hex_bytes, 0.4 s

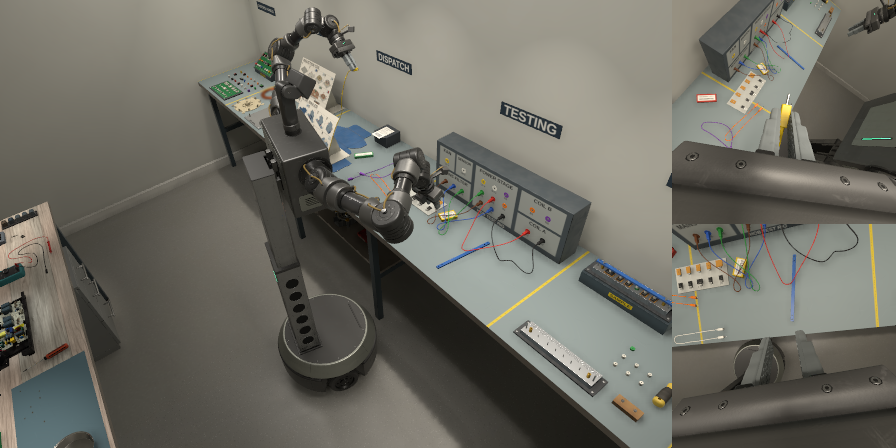R 226 1089 1290, 29 91 31, 64 6 -77, 30. L -22 826 1954, 44 73 -53, -62 -18 -76, 11. Base. Camera 1499, -8 66 74, 99 12 0

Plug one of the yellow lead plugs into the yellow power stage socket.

800800800800800800BB2B9DA7E94890A693827FFF800800800
